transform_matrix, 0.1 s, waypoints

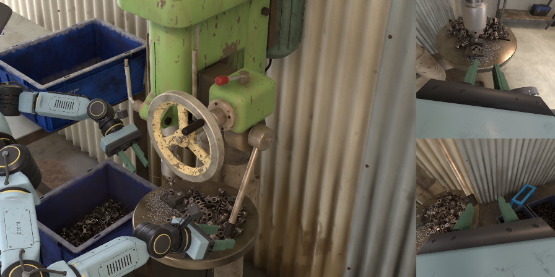R 319 -611 913, 89 -22 -41, -22 -97 4, 56. L 445 -191 853, -12 -88 -45, -97 20 -13, 32. Camera -662 -1407 2036, 63 54 -55, 66 -75 2
right matrix: 0.410 -0.219 0.886 0.319 -0.052 -0.975 -0.217 -0.611 0.911 0.043 -0.411 0.913; gripper: 0.056
left matrix: -0.203 -0.972 -0.121 0.445 -0.426 0.199 -0.882 -0.191 0.882 -0.127 -0.454 0.853; gripper: 0.032

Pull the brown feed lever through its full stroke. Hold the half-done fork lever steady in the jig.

right matrix: 0.340 -0.114 0.934 0.324 0.052 -0.989 -0.140 -0.617 0.939 0.096 -0.330 0.909
left matrix: -0.099 -0.993 -0.059 0.451 -0.371 0.092 -0.924 -0.206 0.923 -0.070 -0.378 0.843
